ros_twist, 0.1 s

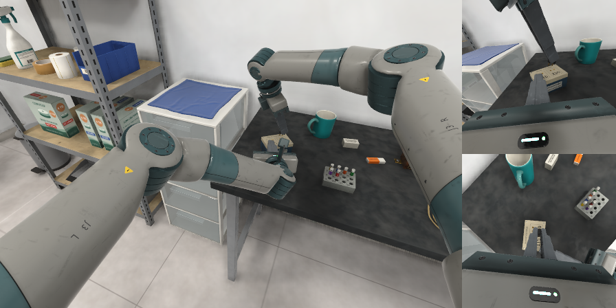R 784 -338 115, 8 -39 -92, -100 0 -9, 9. L 762 -291 69, 93 -27 -25, -28 -96 0, 0. Camera 136 -18 567, 76 -15 -63, -20 -98 0

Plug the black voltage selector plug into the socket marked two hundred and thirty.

right_twist: {linear: {x: 0.049, y: -0.005, z: -0.040}, angular: {x: -0.83, y: 0.12, z: 0.01}}
right_gripper: {position: 0.000}
left_twist: {linear: {x: 0.000, y: 0.000, z: 0.000}, angular: {x: 0.00, y: 0.00, z: 0.00}}
left_gripper: {position: 0.000}
